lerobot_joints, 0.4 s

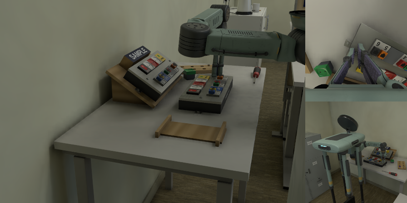R joints -17 93 80 123 82 96 55, 508 -282 61, 0 0 -100, -30 95 0, 8. Torso joints 618. Base. Camera 495 1167 464, 18 -92 -35, -98 -19 -1
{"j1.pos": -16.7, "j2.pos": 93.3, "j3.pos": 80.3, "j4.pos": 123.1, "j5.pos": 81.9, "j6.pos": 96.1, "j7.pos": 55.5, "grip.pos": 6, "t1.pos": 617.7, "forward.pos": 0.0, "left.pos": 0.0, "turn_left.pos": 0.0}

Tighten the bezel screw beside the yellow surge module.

{"j1.pos": -17.0, "j2.pos": 90.7, "j3.pos": 79.4, "j4.pos": 123.6, "j5.pos": 83.4, "j6.pos": 98.3, "j7.pos": 91.2, "grip.pos": 0, "t1.pos": 620.7, "forward.pos": -0.1, "left.pos": 0.0, "turn_left.pos": 0.0}
